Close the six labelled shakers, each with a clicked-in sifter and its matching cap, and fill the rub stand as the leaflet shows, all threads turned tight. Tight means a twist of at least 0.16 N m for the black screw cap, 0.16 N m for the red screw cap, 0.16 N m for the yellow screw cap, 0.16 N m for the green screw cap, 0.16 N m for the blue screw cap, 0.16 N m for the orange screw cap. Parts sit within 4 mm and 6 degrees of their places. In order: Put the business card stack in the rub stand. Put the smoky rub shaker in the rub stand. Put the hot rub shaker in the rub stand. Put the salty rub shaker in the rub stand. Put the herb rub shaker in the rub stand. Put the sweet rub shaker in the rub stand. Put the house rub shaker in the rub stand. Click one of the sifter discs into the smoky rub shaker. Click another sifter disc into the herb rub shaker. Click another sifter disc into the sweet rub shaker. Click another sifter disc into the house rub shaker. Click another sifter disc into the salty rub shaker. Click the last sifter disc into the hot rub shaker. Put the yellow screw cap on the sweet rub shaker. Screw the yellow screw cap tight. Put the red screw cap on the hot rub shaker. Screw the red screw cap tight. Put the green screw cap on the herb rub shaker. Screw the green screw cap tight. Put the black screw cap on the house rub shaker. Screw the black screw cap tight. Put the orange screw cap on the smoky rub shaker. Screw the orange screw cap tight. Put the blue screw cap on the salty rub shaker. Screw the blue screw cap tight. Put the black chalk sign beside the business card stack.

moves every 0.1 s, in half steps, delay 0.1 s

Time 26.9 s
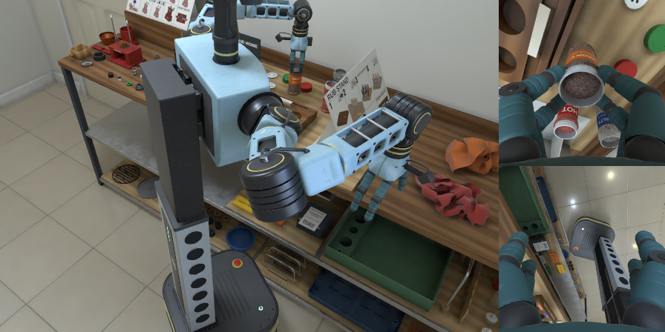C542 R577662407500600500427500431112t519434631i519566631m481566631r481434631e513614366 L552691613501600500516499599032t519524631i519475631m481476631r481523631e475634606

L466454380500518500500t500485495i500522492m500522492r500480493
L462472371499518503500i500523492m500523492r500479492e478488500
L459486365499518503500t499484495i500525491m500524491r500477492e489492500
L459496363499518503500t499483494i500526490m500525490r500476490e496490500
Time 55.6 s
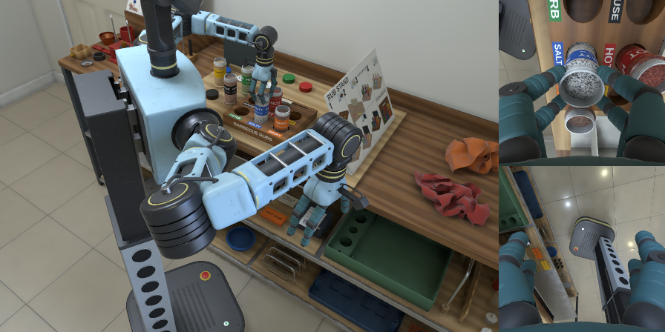C542 R542662390500600500427500432112t519434631i519566631m481566631r481434631e477615349 L518702567500600500556500583031t519523630i519476631m481477631r481522631e445640589

L497520499i503544474m503543474r503459475
Li503544474m503543474r503459475
Li503544474m503543474r503459475
Li503544474m503543474r503459475
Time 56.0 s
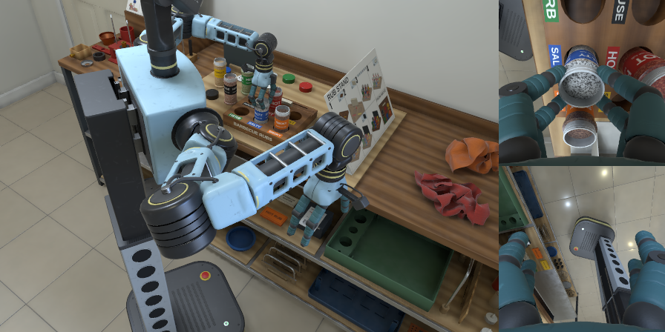C542 R541662390500600500427500432112t519434631i519566631m481566631r481434631e477615349 L518705567500600500556500583031t519523630i519476631m481477631r481522631e445641589

Li503544474m503543474r503459475
Lt499473489i502542476m502541476r502460477
Lt499486496i502522492m502522492r502479492
Lt500501500i500499500m500499500r500501500
Lt500503500i500498500m500497500r500503500
Lt500504500i500496500m500496500r500504500
Lt500504500i500496500m500496500r500504500
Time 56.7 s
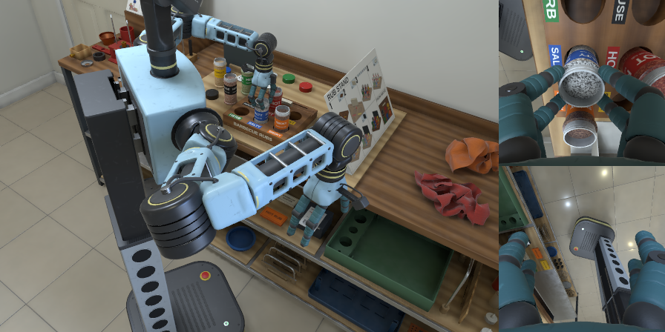C542 R541662390500600500427500432112t519434631i519566631m481566631r481434631e477615349 L518705567500600500556500583037t519526631i519473631m481474631r481526631e445641589

Li500497500
hold
L497500499m500498500
L498482501t499507500i500494500m500493500r500508500
L498452504m500493500
